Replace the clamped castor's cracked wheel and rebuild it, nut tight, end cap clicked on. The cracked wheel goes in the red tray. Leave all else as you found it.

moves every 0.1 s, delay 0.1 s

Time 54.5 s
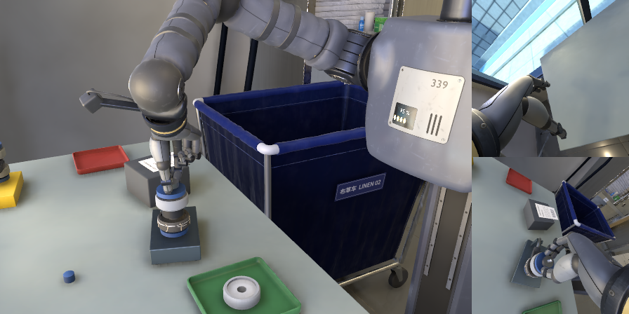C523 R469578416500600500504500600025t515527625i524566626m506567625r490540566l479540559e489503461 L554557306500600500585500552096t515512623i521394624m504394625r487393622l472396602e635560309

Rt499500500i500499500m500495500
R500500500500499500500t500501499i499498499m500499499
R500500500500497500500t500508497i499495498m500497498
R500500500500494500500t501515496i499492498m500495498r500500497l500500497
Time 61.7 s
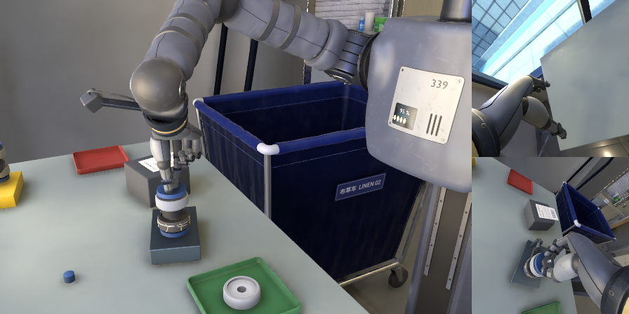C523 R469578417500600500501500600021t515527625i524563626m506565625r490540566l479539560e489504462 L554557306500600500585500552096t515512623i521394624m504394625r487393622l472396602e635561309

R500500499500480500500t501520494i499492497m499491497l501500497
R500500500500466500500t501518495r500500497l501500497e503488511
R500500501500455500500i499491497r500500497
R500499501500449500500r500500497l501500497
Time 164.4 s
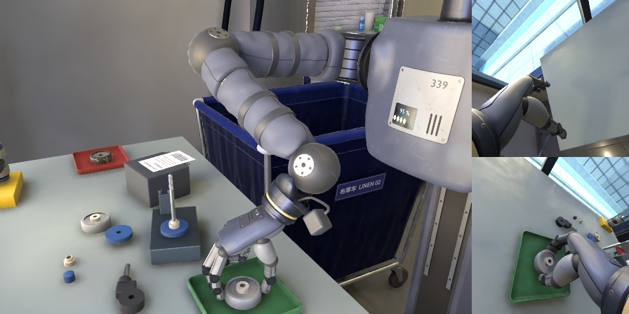C523 R501608381500600500400500493054t515512624i524581625m506581625r490540565l479539559e488528447 L554557306500600500585500552096t515512623i521394624m504394625r487393622l472396602e635560309

R500496500r500500497l501500497e500494501
R500489500t501515498i499491499m500492498r500500497e500490502
R499478501l501501498e500484505
R497468504500499500500r500500497l500500498
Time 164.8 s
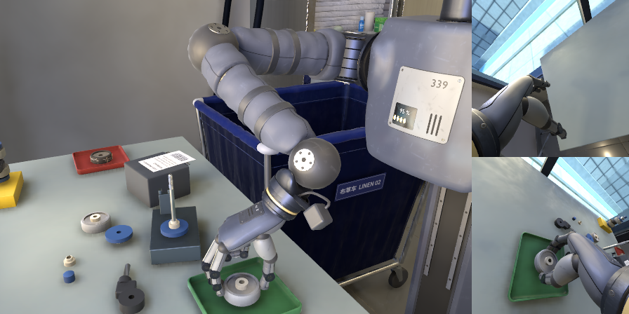C523 R500603381500600500400500493053t515513624i524580625m507580625r490540562l479539556e488524447 L554557306500600500585500552096t515512623i521394624m504394625r487393622l472396602e635560309

R492462510500496500500m500493499l500500498
R484460518500493500500i500492499r500501497l500500498
R478462526500490500500
R473467531500488500500t500516498r500501498l500501498e492479556
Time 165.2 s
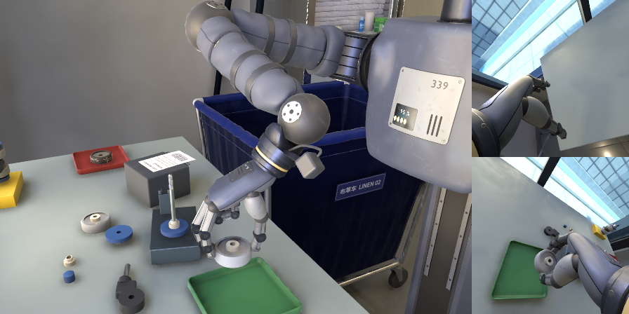C523 R496589386500600500401500486053t515513624i524580625m507580625r490540559l479540554e486517456 L554557306500600500585500552096t515512623i521394624m504394625r487393622l472396602e635560309

R471470532500487500500e495483560
R471471533500487500500r500501498e498489561
R471472533500487500500e502494561
R471472533500487500500t501515498r500501499l500501499e506497560
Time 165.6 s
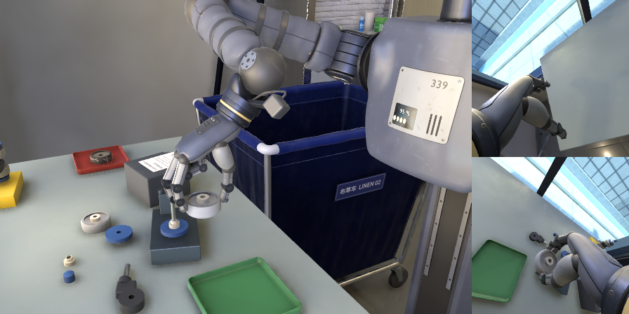C523 R483576400500600500406500467052t514513624i524580625m507581625r490541557l478541552e484510481 L554557306500600500585500552096t515512623i521394624m504394625r487393622l472396602e635560309

R472473533500487499500e509501556
R472474531500488500500r499502499
R478485525501490500500
R487502515501494500500
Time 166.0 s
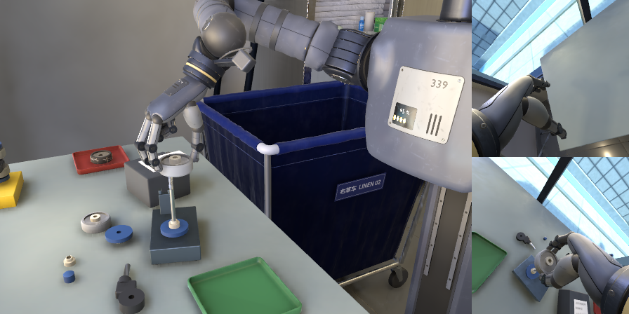C523 R471565414500600499413500451052t514513624i524580625m507581625r490543556l478542551e487510505 L554557306500600500585500552096t515512623i521394624m504394625r487393622l472396602e635560309

R494511506
R498511501500499500500
R500506500
hold
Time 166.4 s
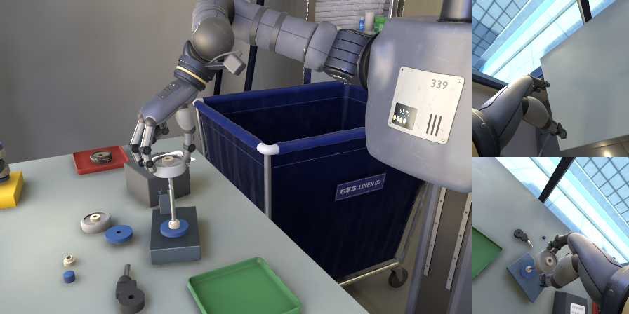C523 R469568416500600500415500447052t514513624i524580625m507581625r490543556l478542551e488513511 L554557306500600500585500552096t515512623i521394624m504394625r487393622l472396602e635560309

hold
Rt502515499m499493499
hold
hold
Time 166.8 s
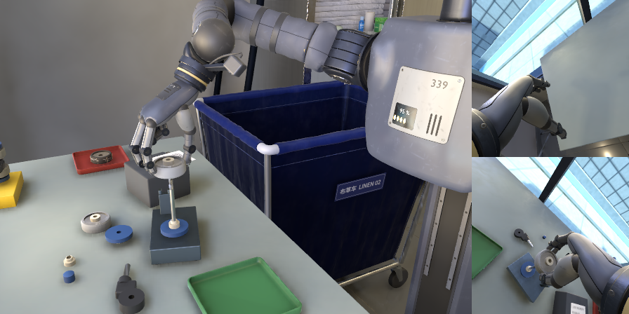C523 R469569416500600500415500447052t515513624i524580625m506580625r490543556l478542551e487513511 L554557306500600500585500552096t515512623i521394624m504394625r487393622l472396602e635560309

hold
hold
R500505500
R501511501
R501514501
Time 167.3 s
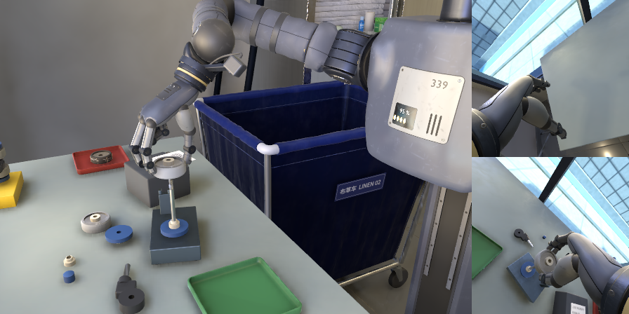C523 R469569416500600500415500447052t515513625i524580625m506580625r490543556l478542551e487514511 L554557306500600500585500552096t515512623i521394624m504394625r487393622l472396602e635560309

R500515501
R500520500e498505498
R500527500
R500534500
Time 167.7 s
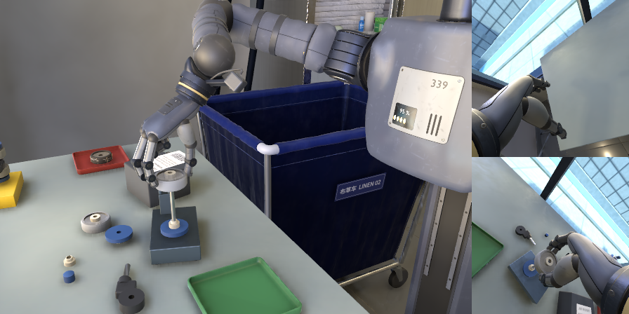C523 R469576417500600500415500447052t515513625i524580625m506580625r490543556l478542551e487516510 L554557306500600500585500552096t515512623i521394624m504394625r487393622l472396602e635560309

R500539500
R500535500
R500526500e497508496
R501515500e498505497
